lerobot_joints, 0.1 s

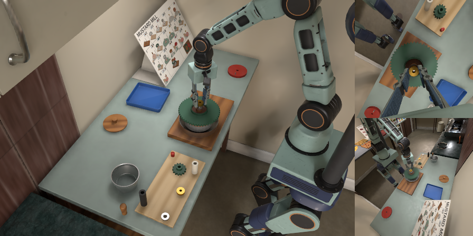R joints 7 19 9 115 -4 46 -141, 458 3 160, 1 0 -100, 57 82 0, 28. Torso joints 374. Base. Camera 12 888 1070, 37 -59 -72, -85 -53 0
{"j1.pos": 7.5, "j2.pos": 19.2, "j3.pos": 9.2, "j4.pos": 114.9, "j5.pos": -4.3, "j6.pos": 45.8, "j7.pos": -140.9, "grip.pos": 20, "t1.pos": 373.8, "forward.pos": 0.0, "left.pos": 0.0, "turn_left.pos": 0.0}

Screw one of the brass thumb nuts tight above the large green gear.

{"j1.pos": 7.4, "j2.pos": 19.9, "j3.pos": 9.1, "j4.pos": 115.3, "j5.pos": -4.6, "j6.pos": 44.5, "j7.pos": -140.6, "grip.pos": 0, "t1.pos": 373.8, "forward.pos": 0.0, "left.pos": 0.1, "turn_left.pos": 0.0}
